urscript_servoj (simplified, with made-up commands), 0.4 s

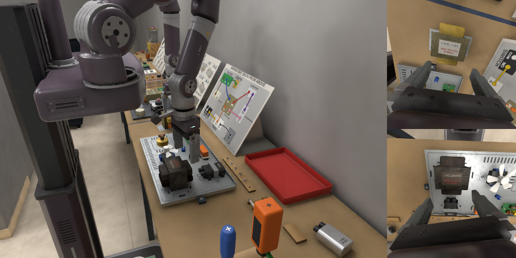R joints -21 55 21 131 0 -28 8, 250 -117 113, 1 0 -100, -21 98 0, 94. L joints 23 41 49 92 -16 -1 -95, 328 304 90, 0 -1 -100, 100 4 0, 94. Torso joints 916. Base. Camera 48 -836 568, 27 85 -45, 95 -32 -3
right: servoj([-0.3617, 0.9632, 0.3717, 2.2806, 0.0081, -0.4819, 0.1408])
right: rq_move(1)
left: servoj([0.4089, 0.7143, 0.8465, 1.6035, -0.2835, -0.0199, -1.6551])
left: rq_move(1)
set_torso([0.916])
set_base([0.000, 0.000, 0.0000])

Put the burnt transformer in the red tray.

right: servoj([-0.4419, 1.0847, 0.3751, 2.3340, 0.0048, -0.6549, 0.4341])
right: rq_move(0)
left: servoj([0.5539, 0.7028, 0.9614, 1.4721, -0.5910, 0.0063, -1.4854])
left: rq_move(0)
set_torso([0.920])
set_base([0.000, 0.000, 0.0002])
